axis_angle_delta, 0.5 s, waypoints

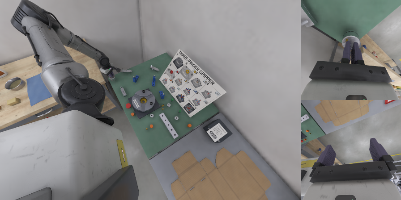R 318 -408 546, 0 0 -100, 0 -100 0, 94. L 51 678 81, -1 1 -100, -75 -66 0, 7. Base. Head 70 66. Camera 180 56 767, 14 38 -91, 94 -34 0

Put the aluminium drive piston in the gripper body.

right position: 0.0 0.0 0.0
left position: 9.1 -15.0 5.3; rotation: -0.06 -0.04 1.00 7.1; gripper: 0.0
base: 0.0 0.0 0.0
